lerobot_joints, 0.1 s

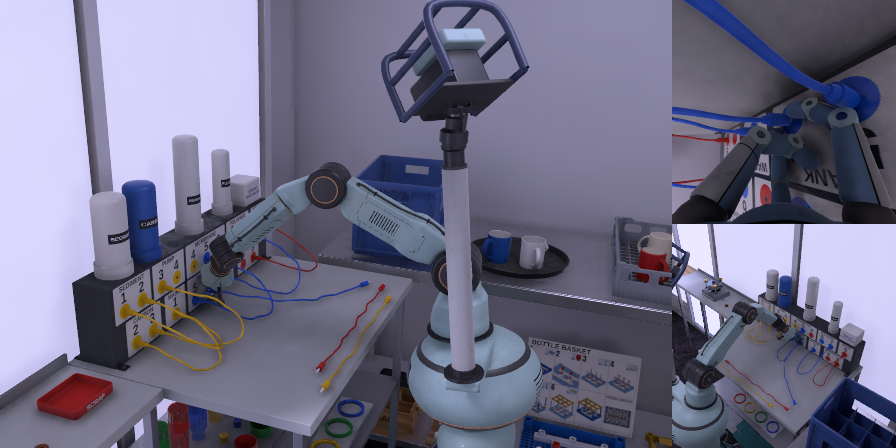R joints -8 48 77 -66 36 52, 705 -37 40, 49 -47 -73, 87 25 42, 29, tips 0 28 102, 19 1 142, -21 3 143. Torso joints 286. Base. Camera -283 1545 889, 33 -88 -33, -93 -36 2
{"j1.pos": -7.7, "j2.pos": 48.5, "j3.pos": 77.5, "j4.pos": -66.4, "j5.pos": 36.4, "j6.pos": 51.9, "grip.pos": 21, "thumb_x.pos": 0.0, "thumb_y.pos": 27.9, "thumb_z.pos": 101.7, "index_x.pos": 18.6, "index_y.pos": 1.0, "index_z.pos": 141.6, "middle_x.pos": -21.0, "middle_y.pos": 2.5, "middle_z.pos": 142.9, "t1.pos": 285.8, "forward.pos": 0.0, "left.pos": 0.0, "turn_left.pos": 0.0}

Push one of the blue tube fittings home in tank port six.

{"j1.pos": -7.7, "j2.pos": 48.6, "j3.pos": 77.3, "j4.pos": -66.2, "j5.pos": 36.4, "j6.pos": 51.7, "grip.pos": 28, "thumb_x.pos": 0.0, "thumb_y.pos": 25.9, "thumb_z.pos": 97.7, "index_x.pos": 27.6, "index_y.pos": 7.0, "index_z.pos": 143.6, "middle_x.pos": -27.0, "middle_y.pos": 6.5, "middle_z.pos": 143.9, "t1.pos": 285.8, "forward.pos": 0.0, "left.pos": 0.0, "turn_left.pos": 0.0}
